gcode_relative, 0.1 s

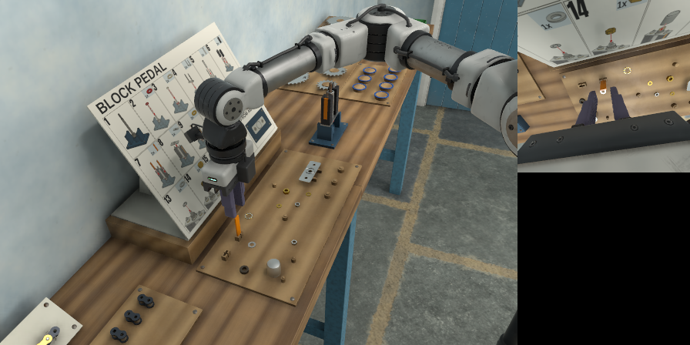R 706 107 89, 0 -1 -100, 2 -100 1, 25. Camera 354 624 643, 39 -69 -61, -89 -45 -7

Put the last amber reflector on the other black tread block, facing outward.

G4 P0
